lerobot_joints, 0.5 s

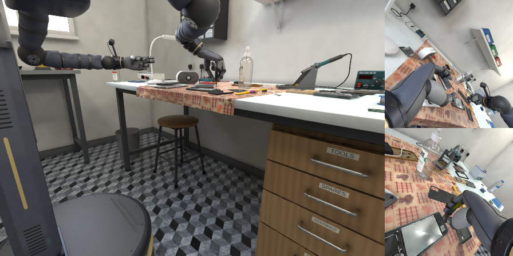R joints 50 21 -73 88 7 -98 105, 595 -130 817, 18 -5 -98, 70 -70 17, 4, tips 15 37 124, 24 57 125, 7 56 125, -10 43 56, -22 41 51. L joints -17 28 6 103 121 -36 -3, 472 230 904, 29 -96 0, -96 -29 0, 35, tips 15 -22 124, 24 -72 125, 6 -72 125, -10 -40 66, -22 -39 59. Torso joints 702. Base. Camera -69 -724 856, 63 72 -29, 75 -66 0
{"right_j1.pos": 50.1, "right_j2.pos": 20.5, "right_j3.pos": -72.7, "right_j4.pos": 88.0, "right_j5.pos": 6.7, "right_j6.pos": -97.9, "right_j7.pos": 105.1, "right_grip.pos": 4, "right_thumb_x.pos": 15.3, "right_thumb_y.pos": 37.4, "right_thumb_z.pos": 123.6, "right_index_x.pos": 23.5, "right_index_y.pos": 56.7, "right_index_z.pos": 125.2, "right_middle_x.pos": 6.8, "right_middle_y.pos": 55.5, "right_middle_z.pos": 125.1, "right_ring_x.pos": -9.9, "right_ring_y.pos": 42.9, "right_ring_z.pos": 55.9, "right_little_x.pos": -21.7, "right_little_y.pos": 41.2, "right_little_z.pos": 51.1, "left_j1.pos": -16.6, "left_j2.pos": 27.6, "left_j3.pos": 6.4, "left_j4.pos": 103.3, "left_j5.pos": 121.0, "left_j6.pos": -35.7, "left_j7.pos": -3.4, "left_grip.pos": 36, "left_thumb_x.pos": 15.4, "left_thumb_y.pos": -22.1, "left_thumb_z.pos": 124.1, "left_index_x.pos": 23.6, "left_index_y.pos": -72.0, "left_index_z.pos": 125.2, "left_middle_x.pos": 6.0, "left_middle_y.pos": -71.9, "left_middle_z.pos": 125.3, "left_ring_x.pos": -9.8, "left_ring_y.pos": -40.0, "left_ring_z.pos": 65.7, "left_little_x.pos": -21.6, "left_little_y.pos": -38.5, "left_little_z.pos": 59.3, "t1.pos": 702.1, "forward.pos": 0.0, "left.pos": 0.0, "turn_left.pos": 0.0}

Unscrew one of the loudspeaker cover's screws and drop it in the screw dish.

{"right_j1.pos": 50.3, "right_j2.pos": 20.0, "right_j3.pos": -72.2, "right_j4.pos": 87.3, "right_j5.pos": 7.0, "right_j6.pos": -98.6, "right_j7.pos": 105.2, "right_grip.pos": 0, "right_thumb_x.pos": 17.2, "right_thumb_y.pos": 55.0, "right_thumb_z.pos": 116.7, "right_index_x.pos": 21.7, "right_index_y.pos": 46.7, "right_index_z.pos": 121.0, "right_middle_x.pos": 6.0, "right_middle_y.pos": 47.0, "right_middle_z.pos": 120.9, "right_ring_x.pos": -10.0, "right_ring_y.pos": 43.2, "right_ring_z.pos": 55.7, "right_little_x.pos": -21.0, "right_little_y.pos": 40.4, "right_little_z.pos": 51.7, "left_j1.pos": -16.6, "left_j2.pos": 27.5, "left_j3.pos": 6.5, "left_j4.pos": 103.2, "left_j5.pos": 121.0, "left_j6.pos": -35.8, "left_j7.pos": -3.5, "left_grip.pos": 36, "left_thumb_x.pos": 15.6, "left_thumb_y.pos": -22.1, "left_thumb_z.pos": 124.4, "left_index_x.pos": 23.6, "left_index_y.pos": -71.5, "left_index_z.pos": 125.2, "left_middle_x.pos": 6.0, "left_middle_y.pos": -72.0, "left_middle_z.pos": 125.3, "left_ring_x.pos": -9.8, "left_ring_y.pos": -39.9, "left_ring_z.pos": 65.7, "left_little_x.pos": -21.4, "left_little_y.pos": -39.0, "left_little_z.pos": 58.7, "t1.pos": 702.4, "forward.pos": 0.0, "left.pos": 0.0, "turn_left.pos": 0.0}
